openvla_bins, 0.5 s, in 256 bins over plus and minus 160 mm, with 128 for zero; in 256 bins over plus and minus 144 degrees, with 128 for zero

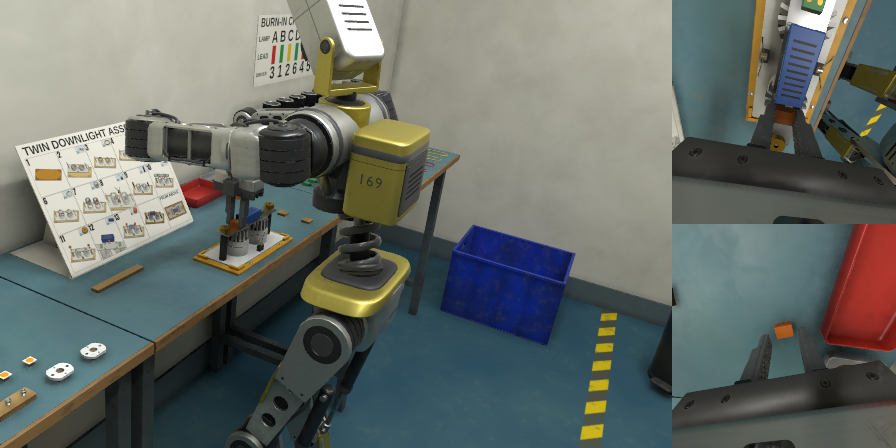R -286 -114 1924, -13 91 39, -99 -13 -3, 34. L -241 -8 1537, -13 91 39, 89 28 -35, 23. Base. Camera 713, 13 -91 -38

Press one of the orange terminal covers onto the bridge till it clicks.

128 128 128 128 128 128 79 128 129 128 128 128 128 78 128 128 128
